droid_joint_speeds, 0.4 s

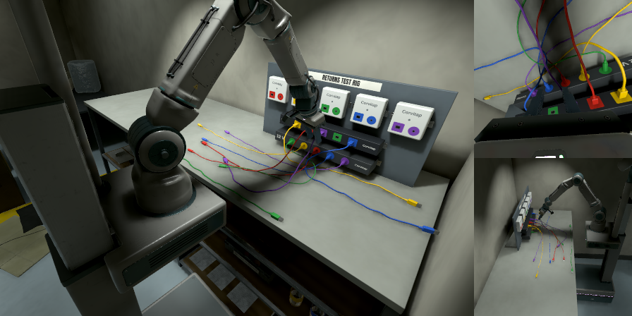R joints 13 33 6 105 -23 18 30, 647 -96 147, 41 -13 -90, 30 95 0, 37. Torso joints 594. Base. Camera -162 -503 551, 60 62 -51, 72 -69 2

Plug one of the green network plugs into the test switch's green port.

[-0.84, -0.13, -0.99, 0.56, 0.02, -0.21, 1.08, 0.67, 0.000, 0.000, 0.000, 0.000]
